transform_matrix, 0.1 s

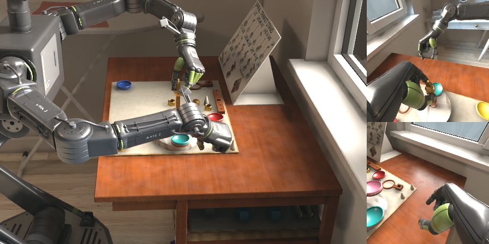R 607 -179 107, -18 44 -88, 92 38 0, 23, tips 15 21 124, 15 73 126, 6 43 74, -10 40 66, -22 39 60. L 499 -2 193, -34 -33 -88, -71 71 1, 11, tips 15 -28 124, 15 -64 125, 6 -45 63, -10 -42 56, -22 -41 51. Base. Camera 608 -1557 982, -5 86 -50, 100 7 2
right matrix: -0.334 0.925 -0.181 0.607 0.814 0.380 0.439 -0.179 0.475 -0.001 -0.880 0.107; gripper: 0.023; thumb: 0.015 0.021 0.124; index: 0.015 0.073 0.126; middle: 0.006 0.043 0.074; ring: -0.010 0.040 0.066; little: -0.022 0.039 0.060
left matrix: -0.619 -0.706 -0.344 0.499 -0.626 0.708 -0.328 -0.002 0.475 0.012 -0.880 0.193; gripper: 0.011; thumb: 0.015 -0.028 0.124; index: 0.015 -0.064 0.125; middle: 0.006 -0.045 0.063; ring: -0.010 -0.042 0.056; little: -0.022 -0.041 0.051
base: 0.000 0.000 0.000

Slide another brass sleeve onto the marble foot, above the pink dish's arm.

right matrix: -0.334 0.925 -0.181 0.608 0.814 0.380 0.439 -0.179 0.475 -0.001 -0.880 0.107; gripper: 0.022; index: 0.014 0.074 0.126; middle: 0.006 0.043 0.075; ring: -0.010 0.041 0.066; little: -0.021 0.039 0.060
left matrix: -0.618 -0.707 -0.344 0.499 -0.626 0.707 -0.329 -0.002 0.476 0.012 -0.879 0.145; gripper: 0.000; thumb: 0.016 -0.038 0.121; index: 0.017 -0.054 0.122; ring: -0.011 -0.043 0.055; little: -0.021 -0.041 0.051
